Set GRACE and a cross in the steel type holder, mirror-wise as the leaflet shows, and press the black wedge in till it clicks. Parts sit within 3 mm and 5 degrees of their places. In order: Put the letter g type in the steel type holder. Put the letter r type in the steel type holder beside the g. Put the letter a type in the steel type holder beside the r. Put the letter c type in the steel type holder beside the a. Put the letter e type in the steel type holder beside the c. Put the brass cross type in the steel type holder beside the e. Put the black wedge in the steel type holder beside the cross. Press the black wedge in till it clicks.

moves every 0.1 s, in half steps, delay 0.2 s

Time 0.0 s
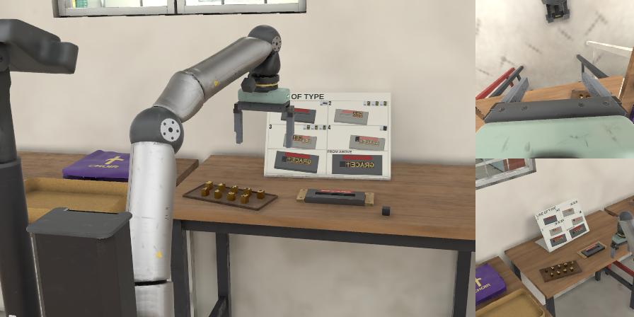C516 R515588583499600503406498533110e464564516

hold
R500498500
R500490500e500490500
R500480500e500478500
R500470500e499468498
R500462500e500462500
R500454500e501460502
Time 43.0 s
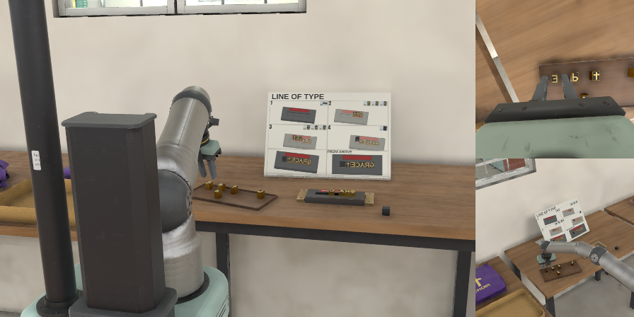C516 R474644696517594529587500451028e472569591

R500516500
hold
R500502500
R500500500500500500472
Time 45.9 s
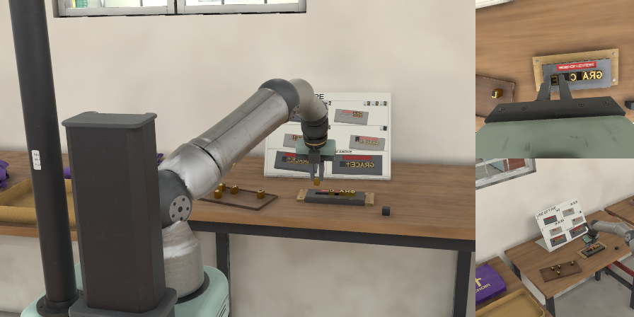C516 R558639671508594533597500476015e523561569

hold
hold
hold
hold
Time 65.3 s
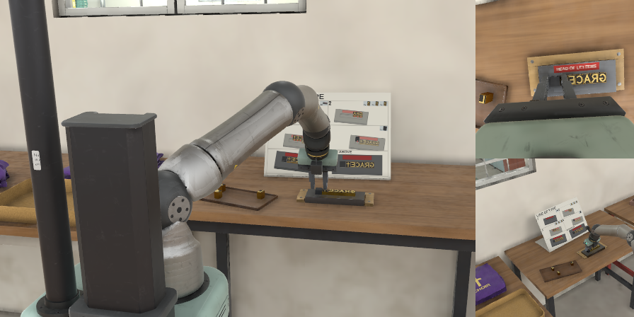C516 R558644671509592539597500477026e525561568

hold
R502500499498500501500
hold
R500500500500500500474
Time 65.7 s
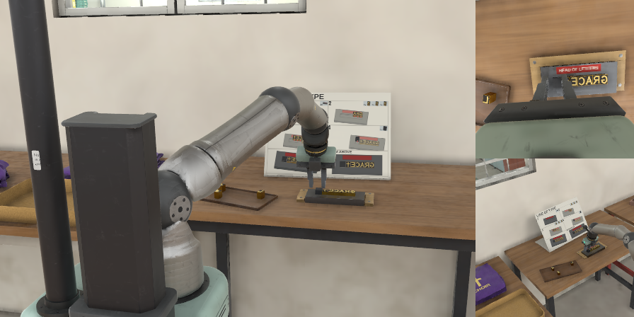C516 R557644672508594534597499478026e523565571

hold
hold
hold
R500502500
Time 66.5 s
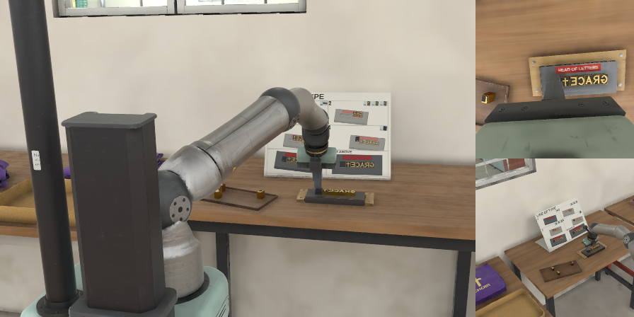C516 R557645672508594533597500478000e523565571

hold
hold
R501510502
R499516503
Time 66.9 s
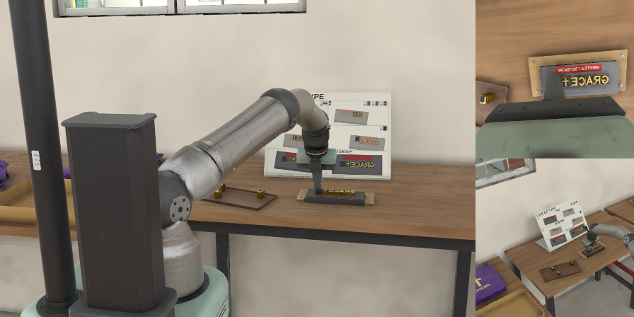C516 R557646672508594534597500478000e523566571

R499520503
R502524504
R502526504
hold
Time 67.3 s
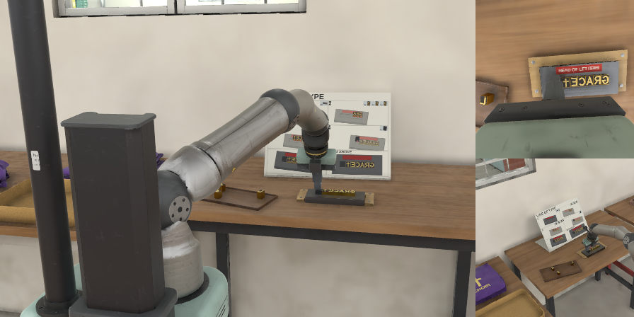C516 R557646672508594534597499478000e523566571

R501518502
R500510500e507504496
R500506500
R500504500
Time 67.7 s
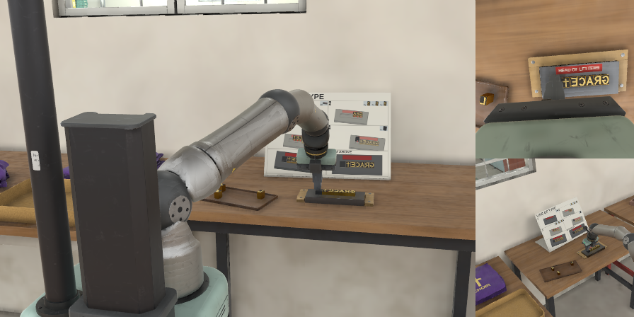C516 R557646672508594533597499478000e523566571

hold
hold
R498496501
R500486500
R499462498
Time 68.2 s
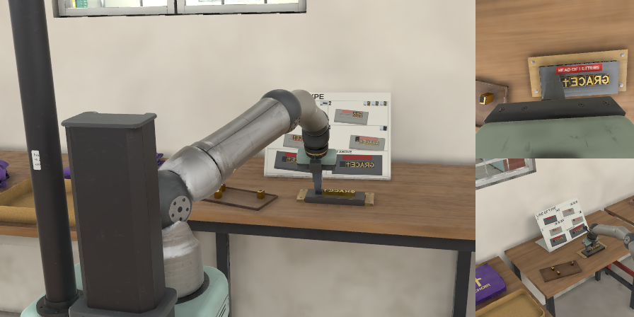C516 R557646672508594533597499478000e523566571

R496442493500500500540
R490424480498500496540
R485418470497500495540
R485432471498502496540
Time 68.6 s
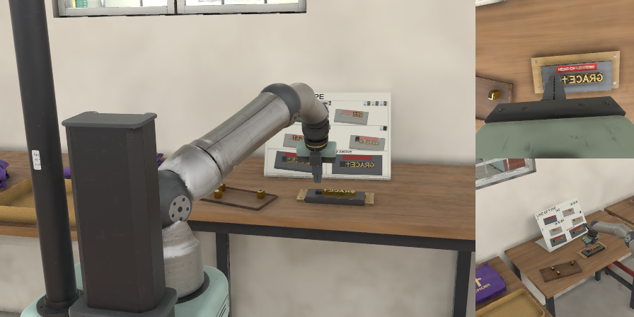C516 R557636671509594533597499478031e522557568

R490458480499502498540
R495482489499500498519
hold
hold
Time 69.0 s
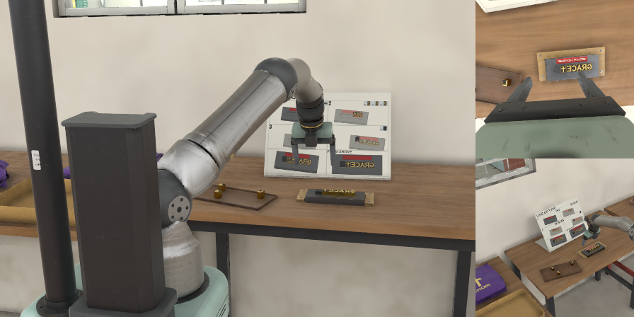C516 R554624666511594532597496477095e521547563

hold
hold
hold
hold
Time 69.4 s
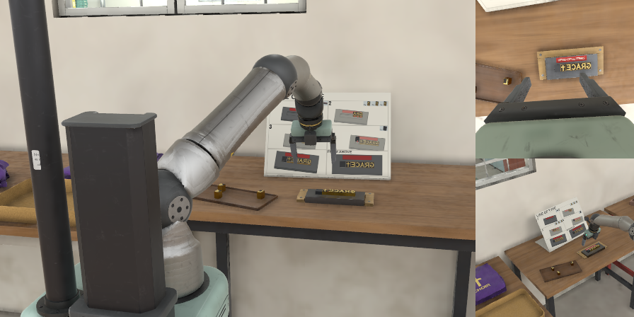C516 R554623665512594532597496477100e520546563

hold
hold
hold
hold
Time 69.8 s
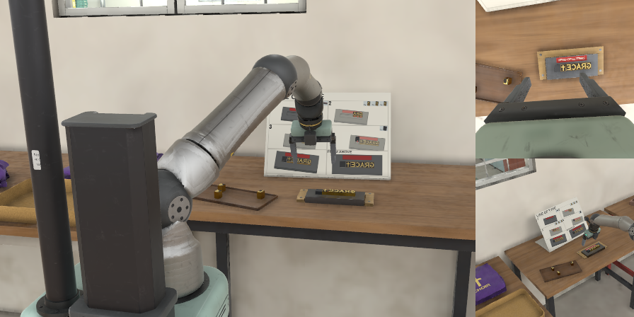C516 R554623665512594532597496477100e520546563

hold
hold
hold
hold
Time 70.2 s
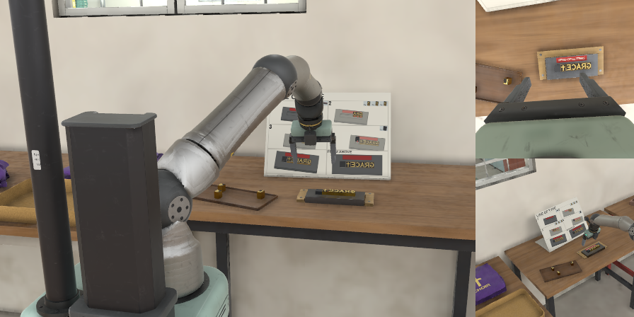C516 R554623665512594532597496477100e520546563

done
